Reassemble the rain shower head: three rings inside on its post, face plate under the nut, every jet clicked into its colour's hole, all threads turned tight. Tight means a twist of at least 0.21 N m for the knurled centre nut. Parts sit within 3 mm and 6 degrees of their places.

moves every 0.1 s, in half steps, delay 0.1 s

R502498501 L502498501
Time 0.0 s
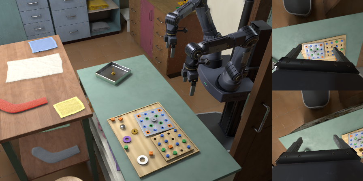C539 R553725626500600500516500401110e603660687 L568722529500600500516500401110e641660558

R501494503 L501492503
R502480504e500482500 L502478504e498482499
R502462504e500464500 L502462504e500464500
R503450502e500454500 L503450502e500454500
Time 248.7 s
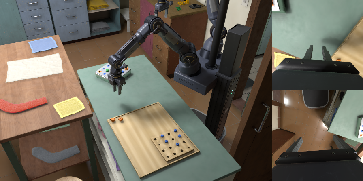C539 R545712724500600500433500426110e623648723 L468765565500600501574501432032e523666602

L521498387498502499500
L521504387500502500500
L519512388500502500500
L517530406
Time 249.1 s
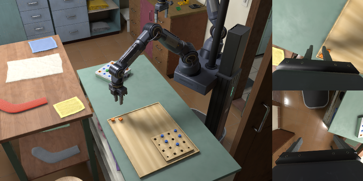C539 R545712724500600500433500426110e623648723 L471765544500600500573500431032e521672594

L514544429
L509544461499500502500
L505532485
L503514497
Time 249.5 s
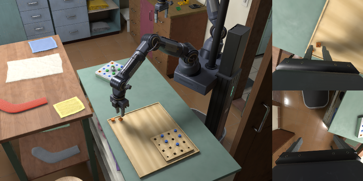C539 R545712724500600500433500426110e623648723 L473774528500600500572500431032e518683584

L503504499
hold
hold
hold
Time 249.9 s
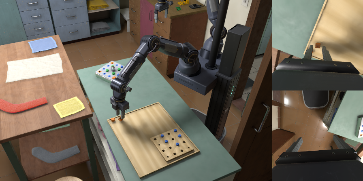C539 R545712724500600500433500426110e623648723 L474775528500600500572500431032e518684584

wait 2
L504504501
L504512499
L504520499
L504522499
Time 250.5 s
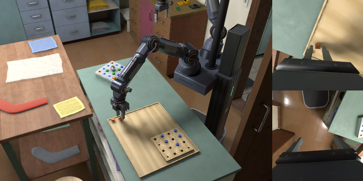C539 R545712724500600500433500426110e623648723 L474777528500600500572500431032e518684583

L502520501
L502516501
hold
hold
